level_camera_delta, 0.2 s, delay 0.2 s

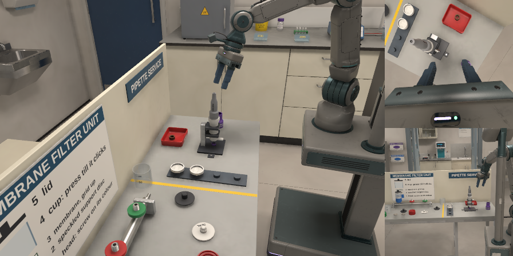R 94 387 1022, -31 94 -13, -36 1 93, 55. Camera 612, -1 49 87, 100 3 0

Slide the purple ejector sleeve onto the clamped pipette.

R520568556489493526500
